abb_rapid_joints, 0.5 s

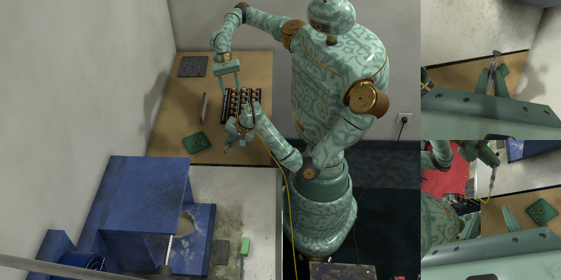R joints 84 77 -74 129 -86 70 -37, 372 -192 288, 11 66 -74, 92 -36 -17, 50. L joints 45 5 -39 110 81 -135 -27, 473 -2 198, 36 -32 -88, 65 -59 48, 15. Torso joints 382. Base. Camera 851 1018 1358, -20 -67 -72, -92 38 -10
T_ROB_R: MoveAbsJ [84.2,76.5,-73.6,129.3,-86.4,69.9,-36.6], vmax, fine, tool0;
T_ROB_R: g_MoveTo 50.1;
T_ROB_L: MoveAbsJ [45.0,4.6,-39.4,110.2,80.7,-134.6,-26.9], vmax, fine, tool0;
T_ROB_L: g_MoveTo 15.1;
Set_torso [382.5];
Set_base [0.0,0.0,0.0];

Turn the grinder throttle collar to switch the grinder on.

T_ROB_R: MoveAbsJ [77.6,82.6,-74.8,128.5,-77.6,52.5,-14.7], vmax, fine, tool0;
T_ROB_R: g_MoveTo 40.1;
T_ROB_L: MoveAbsJ [47.3,-5.3,-45.5,106.2,70.5,-128.6,-27.6], vmax, fine, tool0;
T_ROB_L: g_MoveTo 0.0;
Set_base [0.0,0.3,0.0];
